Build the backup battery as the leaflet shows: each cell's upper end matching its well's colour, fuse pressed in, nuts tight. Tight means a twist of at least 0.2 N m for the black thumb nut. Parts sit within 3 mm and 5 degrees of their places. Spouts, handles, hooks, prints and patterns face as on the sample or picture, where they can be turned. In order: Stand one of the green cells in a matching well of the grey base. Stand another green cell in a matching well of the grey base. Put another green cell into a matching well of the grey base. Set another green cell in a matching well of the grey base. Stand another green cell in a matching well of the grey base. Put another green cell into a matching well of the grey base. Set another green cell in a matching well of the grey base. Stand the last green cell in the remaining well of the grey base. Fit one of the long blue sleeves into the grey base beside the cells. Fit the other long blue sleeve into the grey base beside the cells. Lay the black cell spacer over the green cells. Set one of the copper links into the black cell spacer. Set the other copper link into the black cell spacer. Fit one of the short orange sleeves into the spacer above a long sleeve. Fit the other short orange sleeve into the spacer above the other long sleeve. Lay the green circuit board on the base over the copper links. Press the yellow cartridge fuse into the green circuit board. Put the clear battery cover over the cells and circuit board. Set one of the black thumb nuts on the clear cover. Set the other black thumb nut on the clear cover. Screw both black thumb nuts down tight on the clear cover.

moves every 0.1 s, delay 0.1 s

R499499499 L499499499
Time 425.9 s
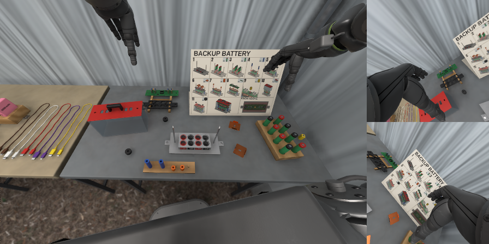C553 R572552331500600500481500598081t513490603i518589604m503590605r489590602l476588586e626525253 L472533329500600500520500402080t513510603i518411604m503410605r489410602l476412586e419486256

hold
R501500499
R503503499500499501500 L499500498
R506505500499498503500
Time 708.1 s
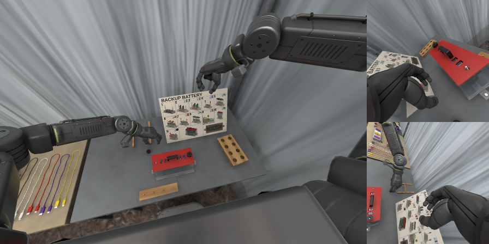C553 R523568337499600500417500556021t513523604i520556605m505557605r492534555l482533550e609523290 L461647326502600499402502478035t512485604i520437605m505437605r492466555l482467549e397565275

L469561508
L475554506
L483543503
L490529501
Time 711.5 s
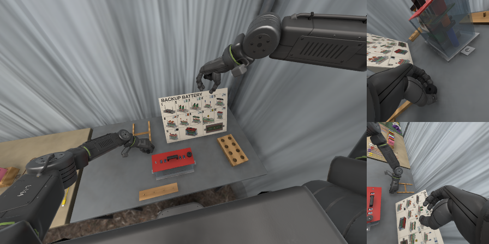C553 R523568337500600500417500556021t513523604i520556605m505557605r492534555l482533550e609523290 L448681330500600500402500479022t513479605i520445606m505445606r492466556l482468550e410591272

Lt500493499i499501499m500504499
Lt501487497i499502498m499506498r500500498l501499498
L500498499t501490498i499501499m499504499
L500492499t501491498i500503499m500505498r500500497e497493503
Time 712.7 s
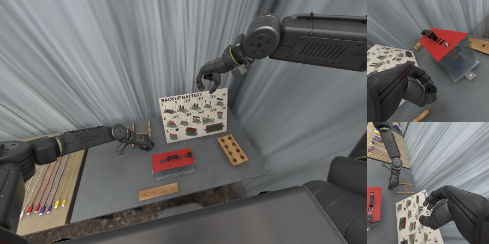C553 R523568337500600500417500556021t513523604i520556605m505557605r492534555l482533550e609523289 L453657323500600501402500479018t513477604i520447605m506446606r492466550l482467545e396572271

L527455462l500499499e488459499
L531471455e495469502
L533486453e499483503
L528499461r499499499l500499499e502498503
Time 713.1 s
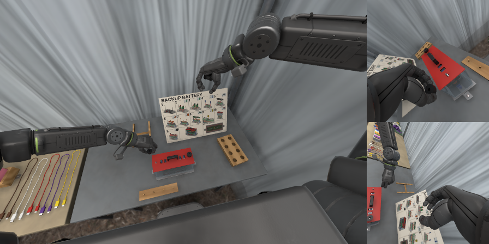C553 R523568337500600500417500556021t513523604i520556605m505557605r492534555l482533550e609524290 L462643311499600501402500479018t513477604i519447605m506446606r492465548l482466543e391559270

L520506472
L511507484
Lt500490497i500503499m499506497r500499499
hold
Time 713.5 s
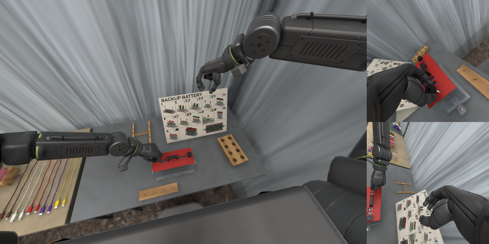C553 R523568337500600500417500556021t513523604i520556605m505557605r492534555l482533550e609523290 L468645302500600500402500479018t513477604i519447605m506446605r491465547l482465543e391558271

hold
hold
hold
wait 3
L501501498501500501500
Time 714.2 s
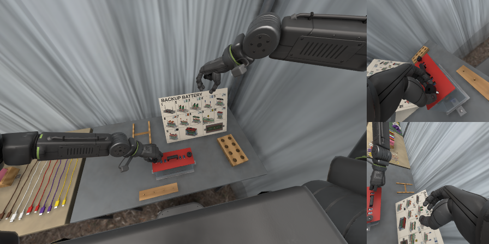C553 R523568337500600500417500556021t513523604i520556605m505557605r492534555l482533550e609523290 L468645302500600500402500479018t513477604i520446605m505446605r491464547l482465542e391558271

L502502498503500501500e500507498
L501504498e499510496
L500505498e500512496
L500505498
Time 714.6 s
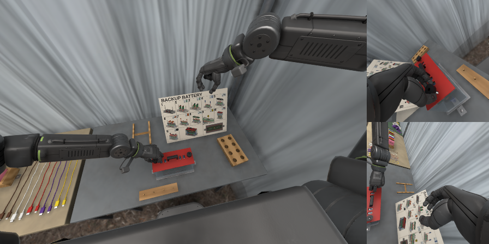C553 R523568337500600500417500556021t513523604i520556605m505557605r492534555l482533550e609523290 L469646302499600502402500479018t513477604i520446605m505446605r491464547l482465542e391560270

L500506498500499501500
L500506499
L500506499
L500504499500500500500
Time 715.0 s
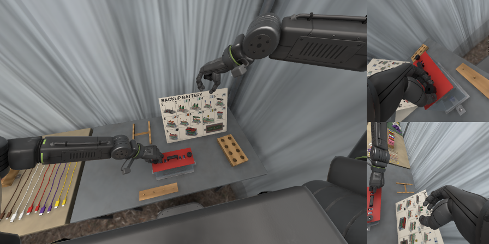C553 R523568337500600500417500556021t513523604i520556605m505557605r492534555l482533550e609523290 L469648302498600502402499478018t513477604i520446605m505446605r491464547l482465542e391563269

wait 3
Lt499490498
hold
hold
R498508495t500493500i500506500m500506500 L500500499500502500500t499488497i499504499m500507498
